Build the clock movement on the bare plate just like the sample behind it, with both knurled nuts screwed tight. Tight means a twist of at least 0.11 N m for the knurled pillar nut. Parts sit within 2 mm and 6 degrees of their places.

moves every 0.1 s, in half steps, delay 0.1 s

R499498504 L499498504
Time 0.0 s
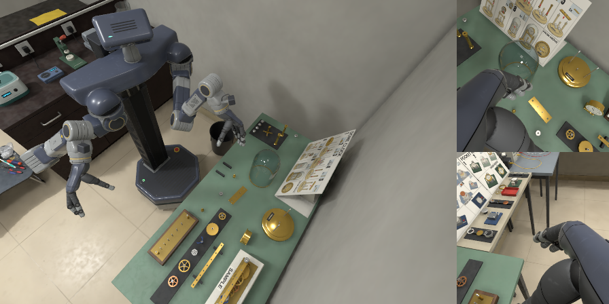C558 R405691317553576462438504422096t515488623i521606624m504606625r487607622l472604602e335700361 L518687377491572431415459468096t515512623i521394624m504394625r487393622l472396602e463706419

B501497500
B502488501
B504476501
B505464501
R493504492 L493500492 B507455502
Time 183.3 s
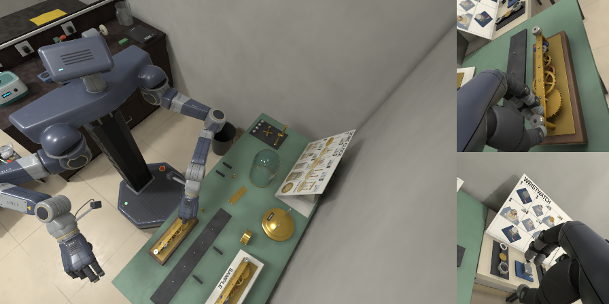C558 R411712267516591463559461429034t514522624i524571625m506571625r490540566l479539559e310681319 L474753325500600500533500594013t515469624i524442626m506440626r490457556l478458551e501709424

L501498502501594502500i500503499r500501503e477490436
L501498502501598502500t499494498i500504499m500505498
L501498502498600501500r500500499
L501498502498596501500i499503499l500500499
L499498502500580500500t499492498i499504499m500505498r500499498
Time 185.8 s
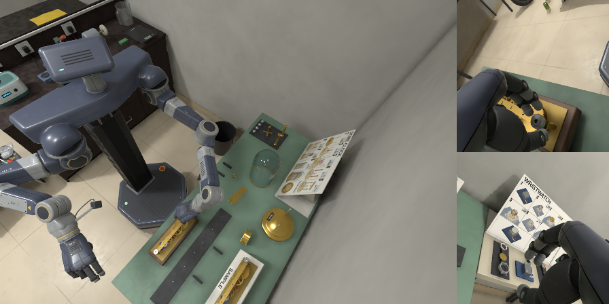C558 R412712267516591463559461429034t514522624i524571625m506571625r490540566l479539559e310681319 L474754325501600500591499541025t515473625i524434626m506433626r490460562l478460556e496708411

L499498504498400501500r500499503l500500502e534508579
L499498502498408501500r500500502
L499498502498416501500
L499498502501420502500e508494519
L499498502501420502500
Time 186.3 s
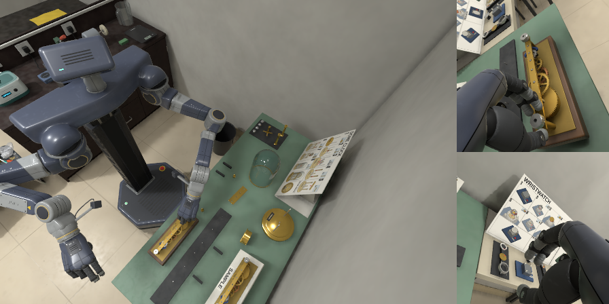C558 R411712267516591463559461429034t514522624i524571625m506571625r490540566l479539559e310681319 L474753325501600500535500594025t515473625i524434626m506433626r490460566l478461559e502708425

L499500502500418500500
L499498502500414500500
L500498500500406500500
L500500500500400500500e470500430
L501500502499394498500
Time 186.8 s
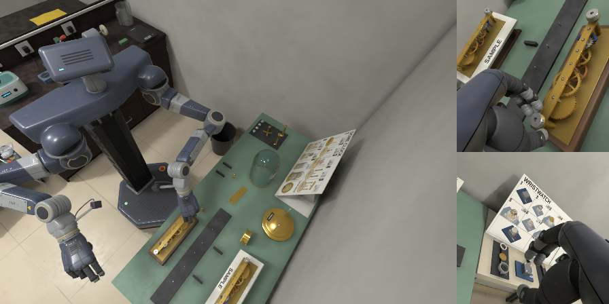C558 R411712267515591463559461429034t514522624i524571625m506571625r490540566l479539559e310681319 L474753325499600500457499591025t515473625i524434626m506433626r490460566l478461559e500707419

L501498502501390498500e445500408
L499498502502390499500
L499498502502390499500e430498414
L499502504502390499500
L499500504502390501500e426484426
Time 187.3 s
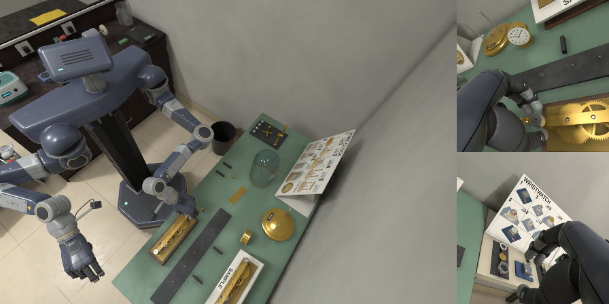C558 R411712267515591463559461429034t514522624i524571625m506571625r490540566l479539559e310681319 L474753325500600499401500513025t515473625i524434626m506433626r490460566l478461559e486708397

L496504507504392501500e431444431
L497498505502412499500t500494500i500506500m500506500e447432447
L501492502498456499500
L501496504498492501500t500496500i500503500m500503500
L499498504501504502500t500495498i499503499m500502498r500500499
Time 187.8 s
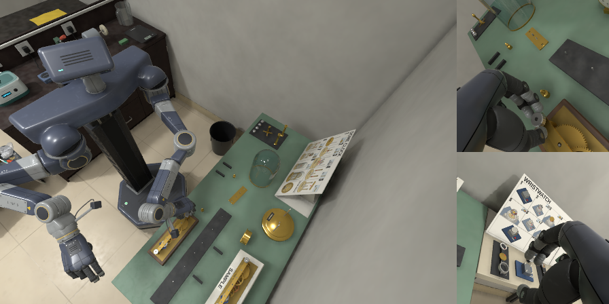C558 R411712267516591463559461429034t514522624i524571625m506571625r490540566l479539559e310681319 L474753325500600500422500437017t515469625i524437626m506437626r490460566l478461559e471698383

L499500502500526500500t501489496i499505498m500504497r500500497l500500498
L499498502500566500500t501486495i499506497m499506497l501500497e544494529
L501498504500596500500i499507498r500500497
L501498504500606500500r500500497l501499498e572480558
L501498502500608500500r500500497l501499498
